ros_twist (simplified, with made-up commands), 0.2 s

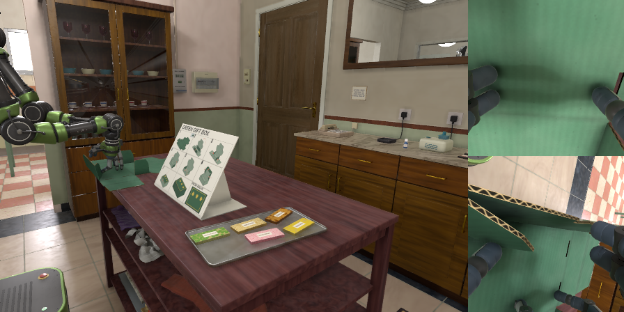R 446 -35 71, -37 67 -65, -31 57 76, 75, tips 0 -47 145, 12 45 147, -12 45 147. L 547 64 19, 4 0 -100, -2 100 0, 79, tips 0 48 146, 12 -48 146, -12 -47 146. Base. Camera 252 -1503 431, 54 81 -24, 84 -55 1

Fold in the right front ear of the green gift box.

right_twist: {linear: {x: -0.035, y: 0.009, z: -0.010}, angular: {x: -0.01, y: 0.00, z: 0.15}}
right_gripper: {position: 0.074}
right_thumb: {thumb_x: 0.000, thumb_y: 0.000, thumb_z: 0.000}
right_index: {index_x: 0.000, index_y: 0.000, index_z: 0.000}
right_middle: {middle_x: 0.000, middle_y: 0.000, middle_z: 0.000}
left_twist: {linear: {x: 0.000, y: 0.000, z: 0.000}, angular: {x: 0.00, y: 0.00, z: 0.00}}
left_gripper: {position: 0.078}
left_thumb: {thumb_x: 0.000, thumb_y: 0.000, thumb_z: 0.000}
left_index: {index_x: 0.000, index_y: 0.000, index_z: 0.000}
left_middle: {middle_x: 0.000, middle_y: 0.000, middle_z: 0.000}
cmd_vel: {linear: {x: 0.000, y: 0.000}, angular: {z: 0.00}}
